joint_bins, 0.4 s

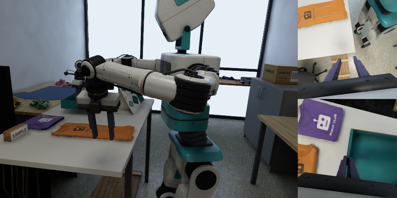R joints 92 42 -100 45 -84 80 14, 616 -446 86, 9 -1 -100, -20 -98 -1, 9. L joints 94 64 -86 107 -72 89 -62, 415 255 163, -8 -27 -96, -96 27 0, 50. Torso joints 398. Base. Camera 377 981 480, -16 -96 -24, -99 15 4

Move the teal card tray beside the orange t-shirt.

135 134 127 162 124 133 147 13 128 128 128 128 128 128 128 99 128 128 128 128
